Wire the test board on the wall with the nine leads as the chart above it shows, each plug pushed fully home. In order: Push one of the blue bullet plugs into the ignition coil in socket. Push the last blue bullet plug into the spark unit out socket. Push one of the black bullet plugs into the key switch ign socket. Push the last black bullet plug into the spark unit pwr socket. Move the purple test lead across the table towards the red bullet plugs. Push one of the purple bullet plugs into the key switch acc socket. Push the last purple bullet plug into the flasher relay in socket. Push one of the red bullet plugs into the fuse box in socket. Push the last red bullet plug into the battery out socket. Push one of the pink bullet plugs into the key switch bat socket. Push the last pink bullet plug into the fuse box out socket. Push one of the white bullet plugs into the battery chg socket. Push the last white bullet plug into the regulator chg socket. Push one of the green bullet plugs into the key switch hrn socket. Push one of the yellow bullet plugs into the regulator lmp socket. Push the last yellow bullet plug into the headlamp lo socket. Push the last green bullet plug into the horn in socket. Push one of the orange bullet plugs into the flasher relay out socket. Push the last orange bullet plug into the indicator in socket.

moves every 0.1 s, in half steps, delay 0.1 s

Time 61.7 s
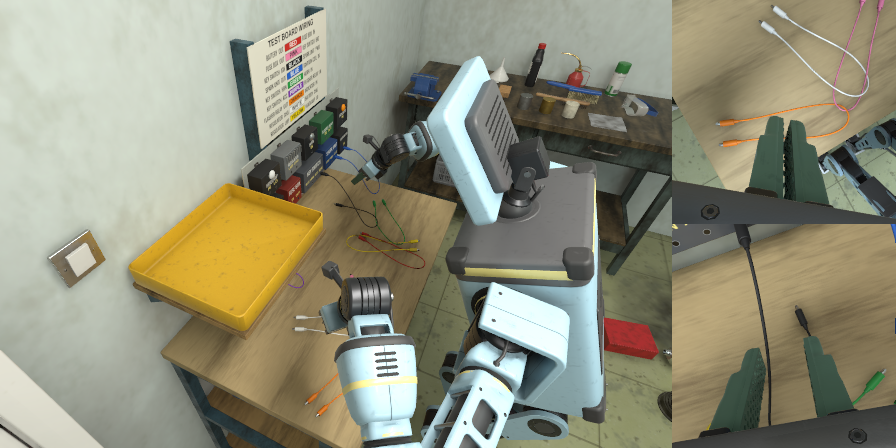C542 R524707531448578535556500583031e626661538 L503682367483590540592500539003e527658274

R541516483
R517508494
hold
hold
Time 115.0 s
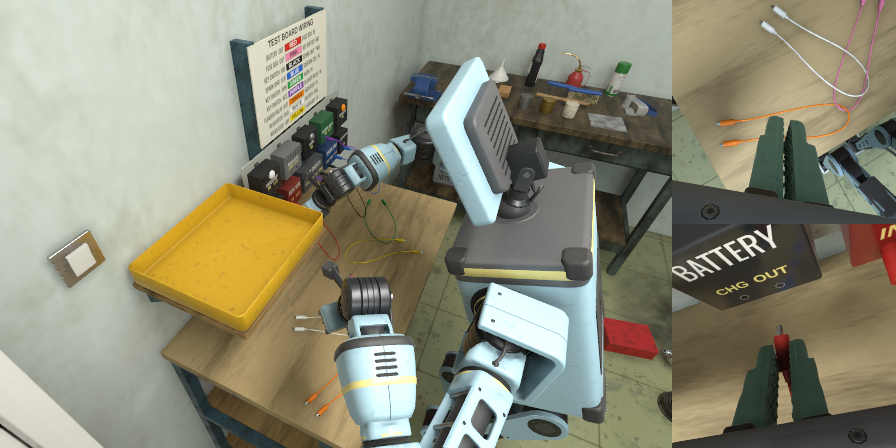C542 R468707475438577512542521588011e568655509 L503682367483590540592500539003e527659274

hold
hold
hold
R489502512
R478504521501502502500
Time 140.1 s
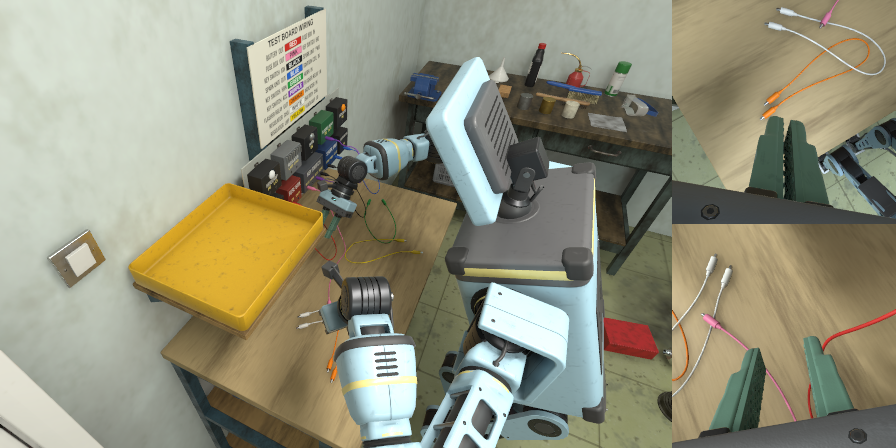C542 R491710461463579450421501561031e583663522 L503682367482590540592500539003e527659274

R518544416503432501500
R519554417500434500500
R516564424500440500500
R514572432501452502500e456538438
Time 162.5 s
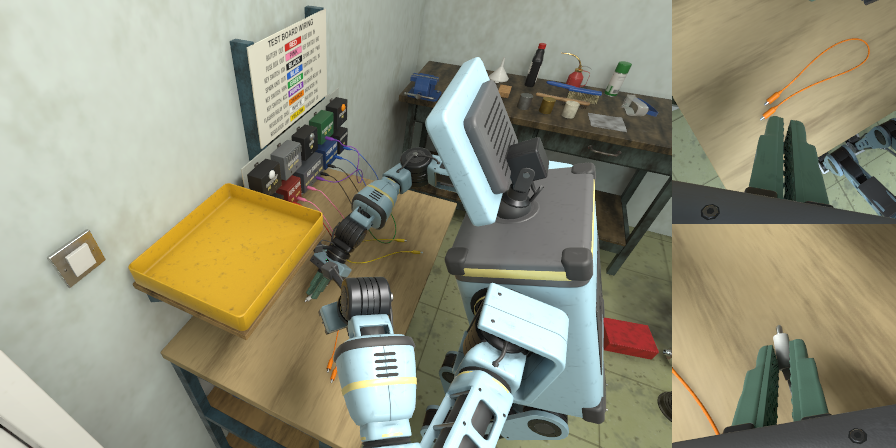C542 R485728423447571453433499574011e564672502 L503682367483590541592500539003e527659274

R547428593499534498500e563460574
R530430604500542500500e565466565
R511428607500548500500e555466550
R495426608500552500500e540464534
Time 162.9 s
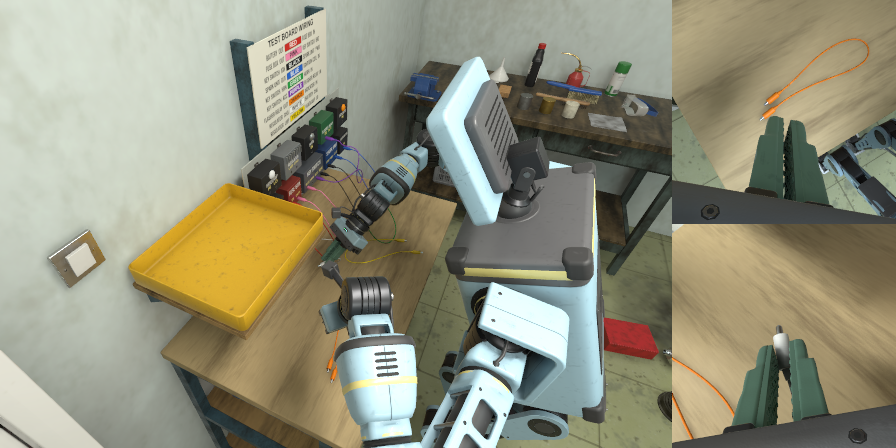C542 R494712443436570468455500589011e576663517 L503682367482590541592500539003e527658274

R486426608500554500500e531464523
R484424609500556500500e528460518
R487422610500554500500e525458513
R490424608500554500500e519460507
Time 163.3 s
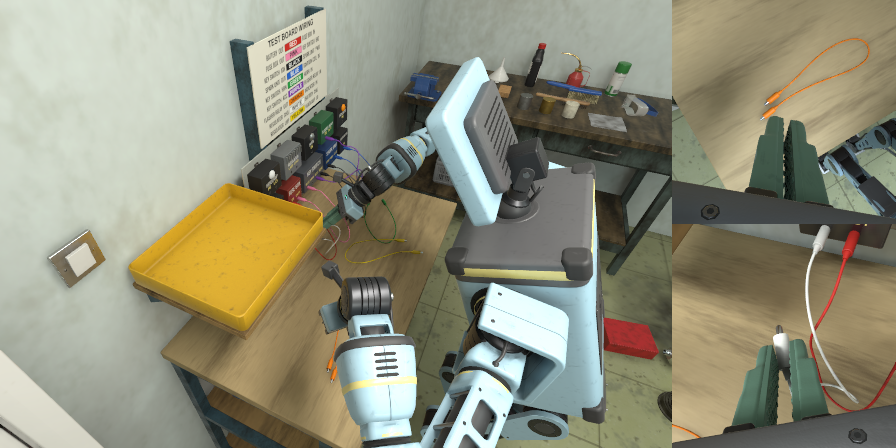C542 R491696466429570495493500600011e584655523 L503682367482590540592500539003e527659274

R493424609500554500500e517458504
R495426608500552500500e512462500
R487436603500544500500e508466497
R476450593501536502500
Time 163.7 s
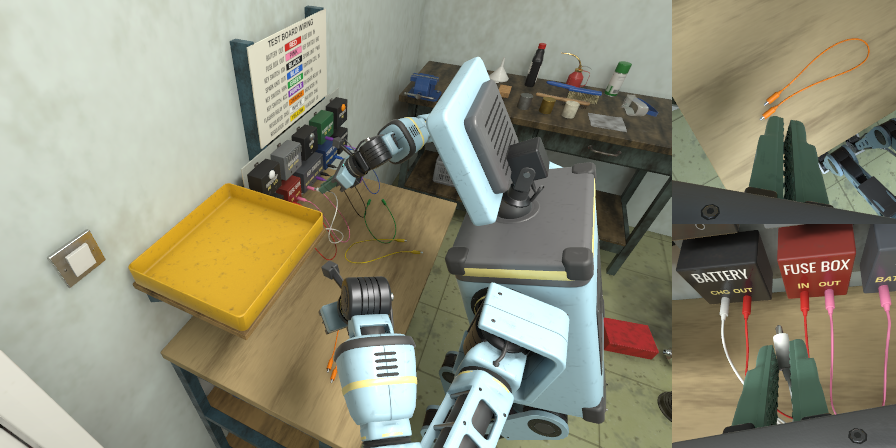C542 R490680489432570522531501595011e588647524 L503682367482590541592500539003e527659274

R463478566503522501500
R457500537
R471510514
hold
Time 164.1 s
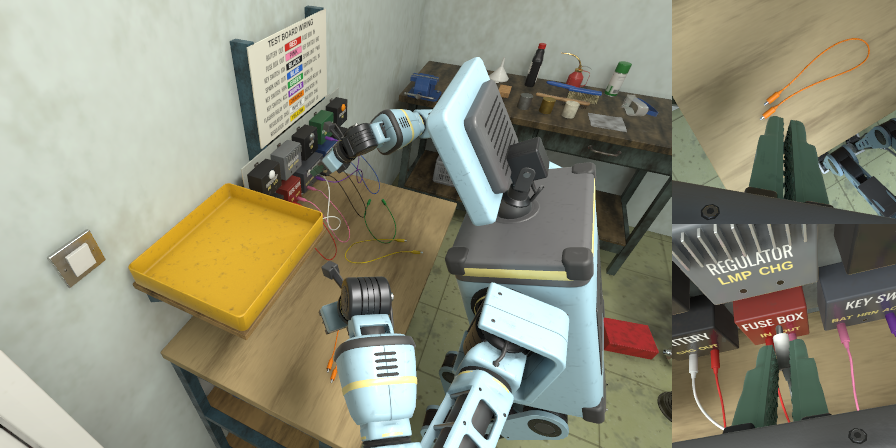C542 R482677501436570531544499590011e585645522 L503682367483590540592500539003e527659274

R499500498
R500500500
hold
hold
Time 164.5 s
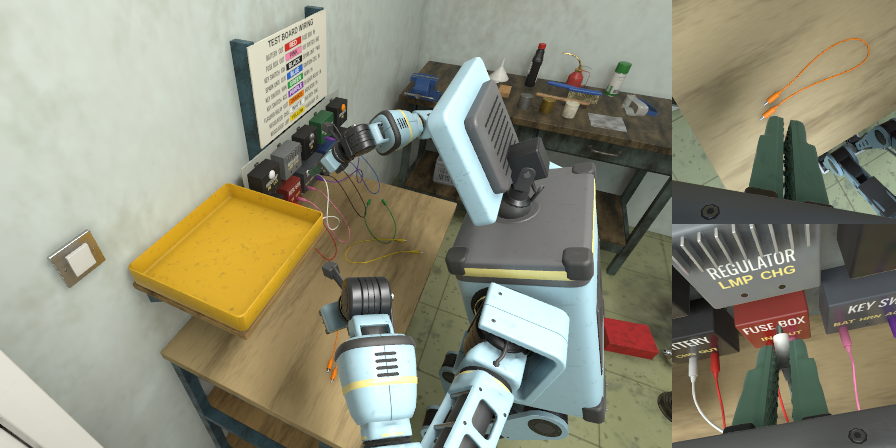C542 R482677501436570531543500590011e585645522 L503682367482590540592500539003e527659274

hold
hold
hold
hold
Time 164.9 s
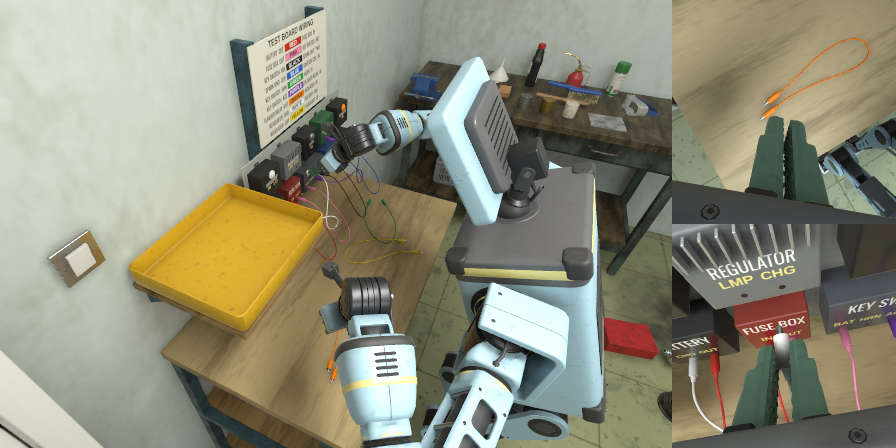C542 R482677501436570531543500590011e585645522 L503682367482590540592500539003e527659274

hold
hold
R490498514
R478496526
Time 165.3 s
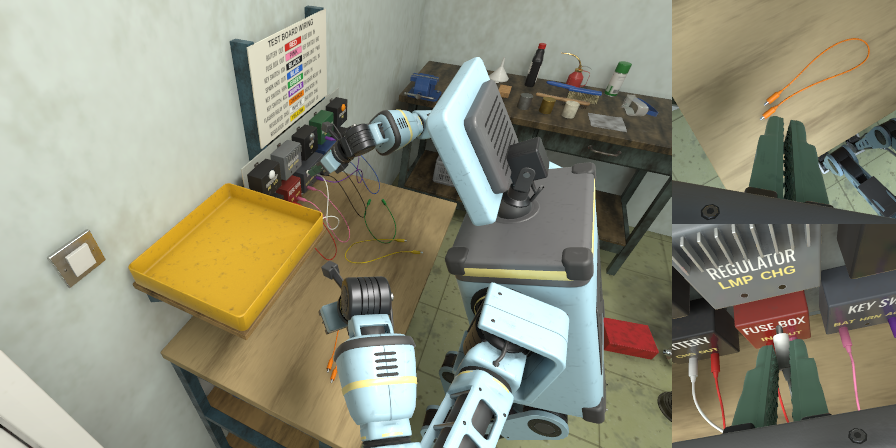C542 R481677502436570531543499590011e584645521 L503682367482590540592500539003e527659274

R473498524
R476500518500502500500
R480500510
R484498508
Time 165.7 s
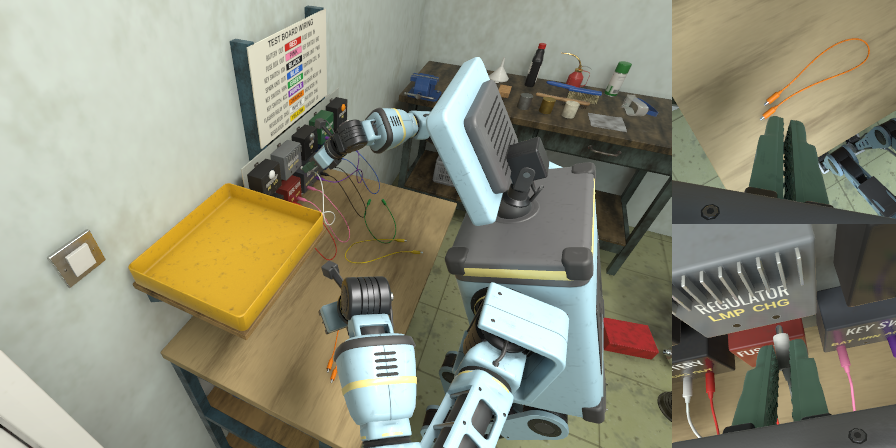C542 R476677506436570532544500590011e582646520 L503682367482590540592500539003e527659274

R485498507
R484500508499500503500
R482500509500500504500e494496494
R477498512503500505500
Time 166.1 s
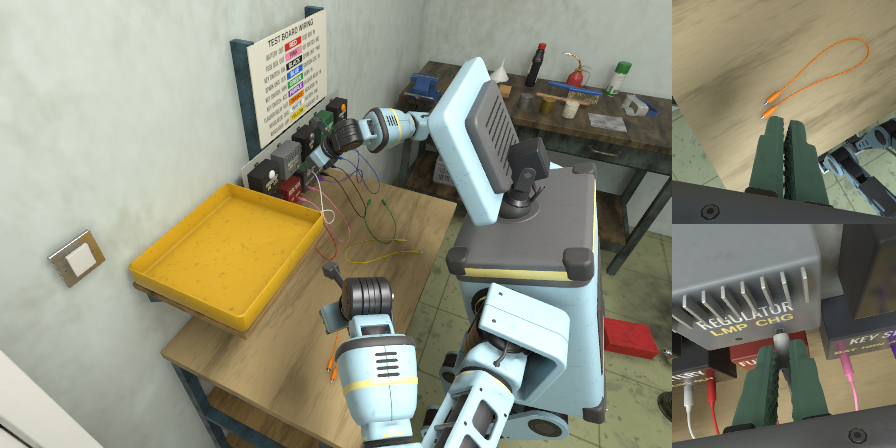C542 R474677507436570531544500590011e580646519 L503682367482590540592500539003e527659274

R472498515504500507500
R471500518
R476500515503500508500
hold
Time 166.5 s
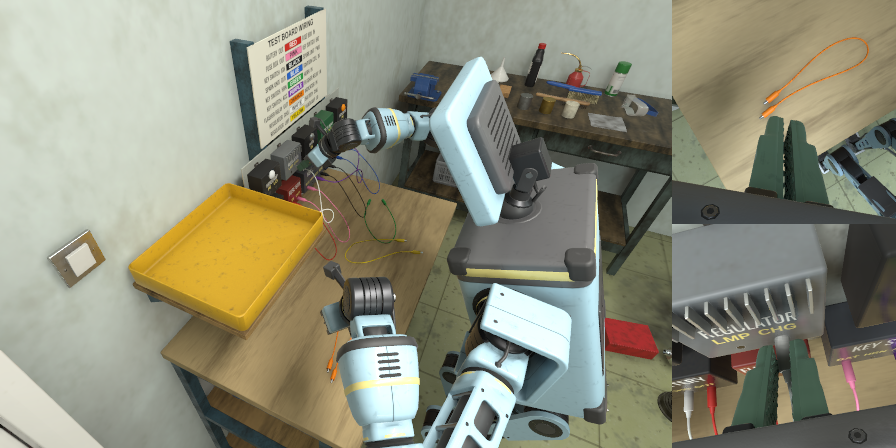C542 R472676508435569531544500590011e579646518 L504681367482590541592500539003e527659274

R488500510502500503500
R496500505500500500500
R499500503
R501500502
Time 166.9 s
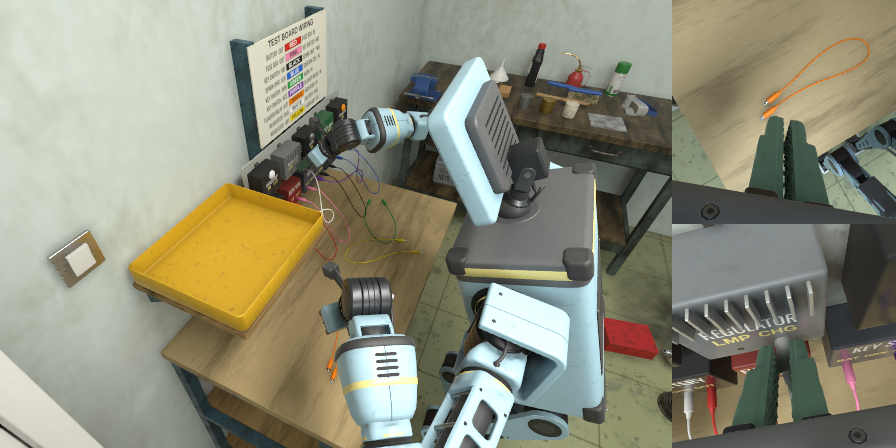C542 R472676508435570531543500590011e580646518 L503682367482590540592500539003e527659274

hold
hold
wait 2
R501500502500502500511
hold
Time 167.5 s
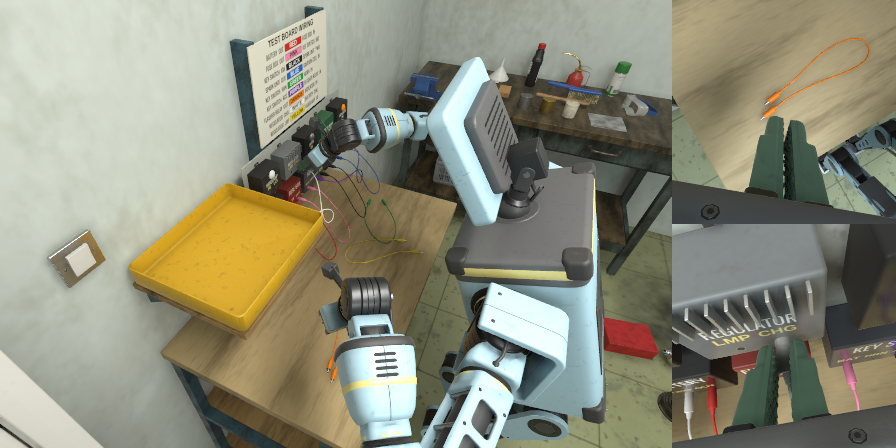C542 R472676508435569531543500590011e580646518 L503682367483590540592500539003e527659274

R500500500500500500500
hold
R511492495
R531478485
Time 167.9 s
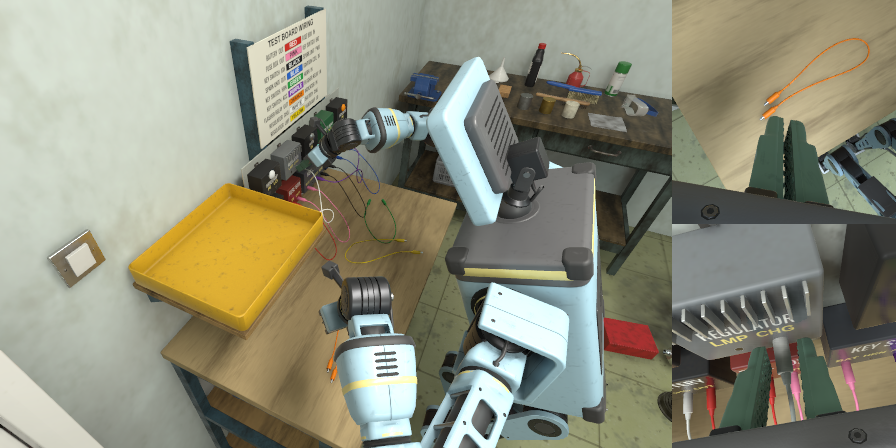C542 R473676508435569532544500590022e580646519 L503682367483590540592500539003e527659274

R561472488499504498500
R593482501498514497500e556480536
R612502524497524495509e568488540
R619524546497532495500e571500541
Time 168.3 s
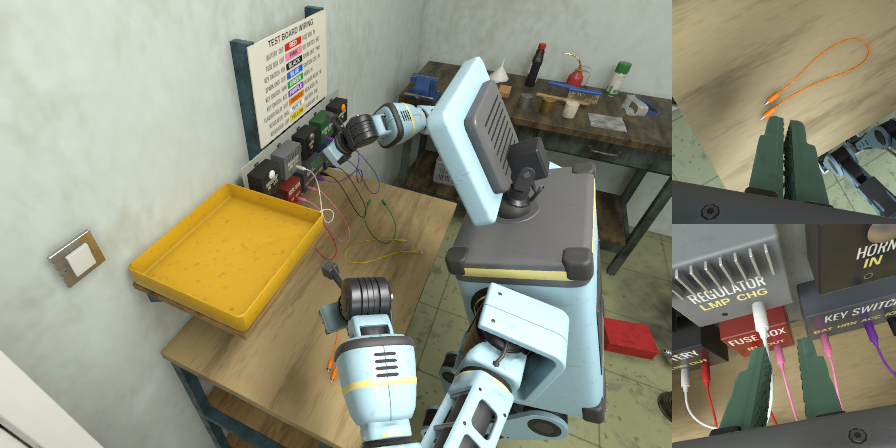C542 R491672508439571537552500585024e591642525 L503682367482590541592500539003e527658274

R616542559496538493500e572510539
R613546563494540494500
R612550564494542494500
R613556563494542494500
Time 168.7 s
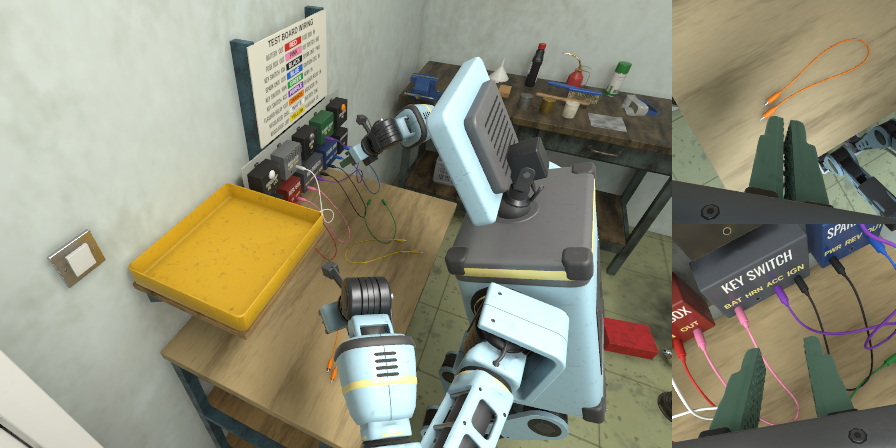C542 R512680519452573548571501570031e603644531 L503682367483590541592500539003e527659274

R612558561494542494500e573526525
R608564559494540494500e575526521
R600574553494536494500e570532517
R590588545495532496500e562538513
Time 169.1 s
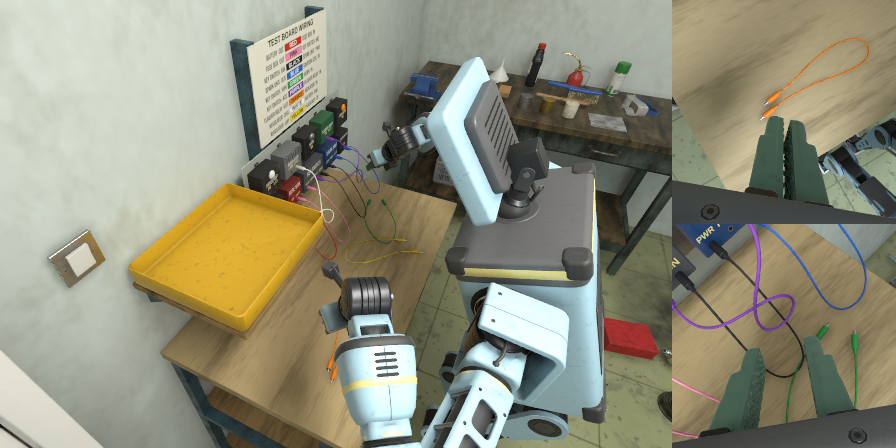C542 R538694533472577557590501544031e622652537 L503682367482590541592500539003e527659274

R574602538496526498500e553542509
R557612530496518498500e535540504
R539616525497512499500e525538503
R523614521500508500500e508534502
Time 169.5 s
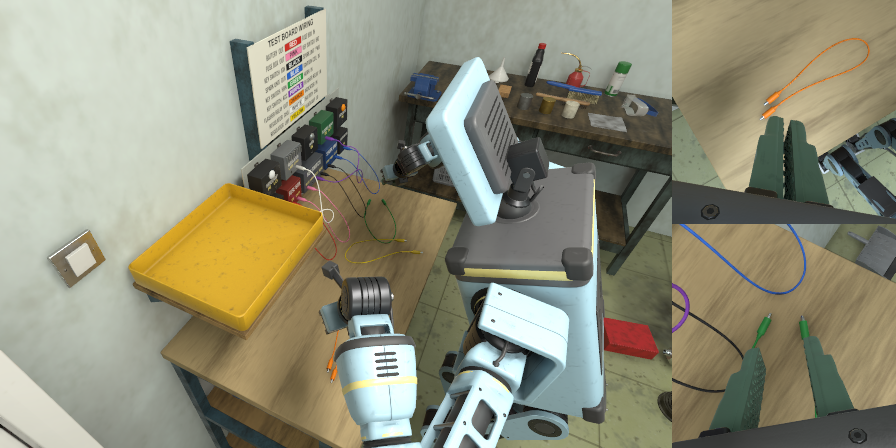C542 R550717540481579558595501530031e631661538 L503682367482590540592500539003e527659274

R509600518
R500576514499502498500
R499548510
R500522504
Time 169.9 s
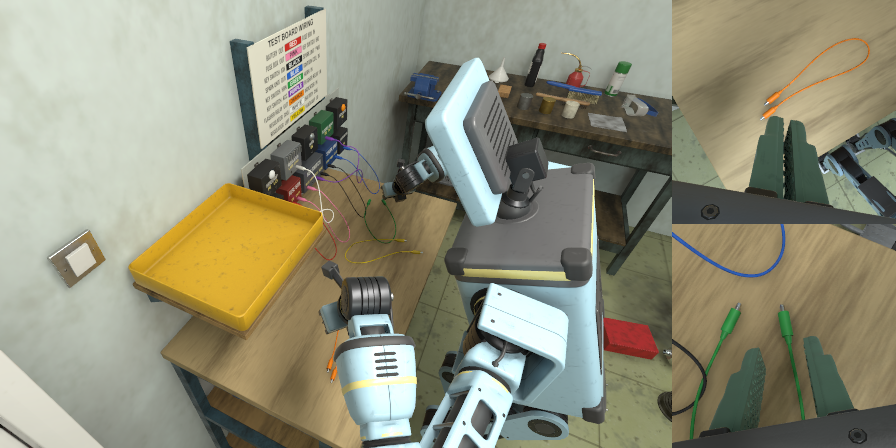C542 R552734543483579559596500528031e630666538 L503682367482590540592500539003e527659274

hold
hold
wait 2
R495510510501500502494
R492524521
